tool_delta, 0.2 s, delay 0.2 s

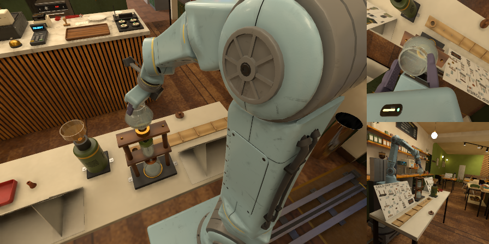R -135 379 441, -41 89 21, 47 1 88, 55. Base. Camera 820, 0 74 67, 100 0 0

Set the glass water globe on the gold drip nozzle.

R495499509500500500491
